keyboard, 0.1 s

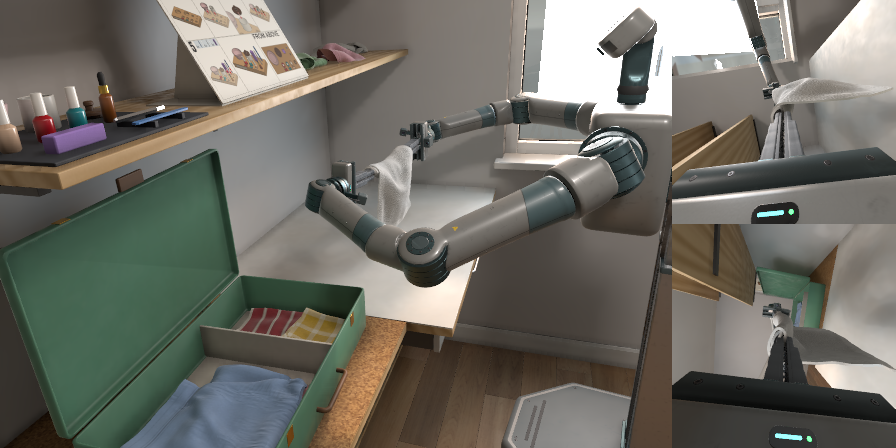R 189 442 1655, -51 7 -86, 3 100 6, 3. L 66 441 1447, 51 7 86, -4 100 -6, 4. Base. Camera 738, -2 38 93, 100 7 0

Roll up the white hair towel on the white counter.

R> x1 L> x2
